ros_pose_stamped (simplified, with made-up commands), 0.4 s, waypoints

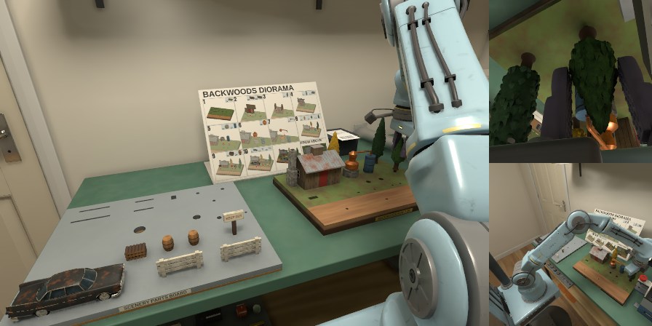R 528 -387 95, 3 6 -100, -97 23 -1, 34. Base. Camera -37 244 370, 88 -26 -39, -29 -96 -3
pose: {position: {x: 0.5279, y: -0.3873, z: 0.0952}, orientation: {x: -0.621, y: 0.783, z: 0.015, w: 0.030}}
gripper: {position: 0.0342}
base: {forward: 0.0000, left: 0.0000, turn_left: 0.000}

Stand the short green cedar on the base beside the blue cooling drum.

pose: {position: {x: 0.5280, y: -0.3873, z: 0.0913}, orientation: {x: -0.621, y: 0.783, z: 0.015, w: 0.030}}
gripper: {position: 0.0322}
